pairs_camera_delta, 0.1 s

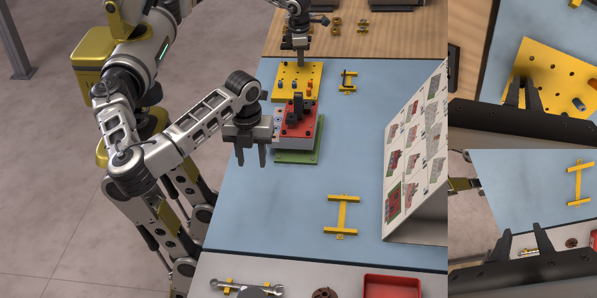R 65 27 1404, 12 75 65, 97 5 -24, 40. L 255 -291 1990, 12 75 65, -7 66 -75, 12. Base. Camera 2017, -12 -75 -65

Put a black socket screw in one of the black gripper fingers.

R: position x=+0 y=+0 z=+0 | L: position x=-3 y=-12 z=-15 rotation rx=-0.1 ry=-0.8 rz=-0.6 grip=-11 | base forward=+0 left=+0 turn_left=+0.0
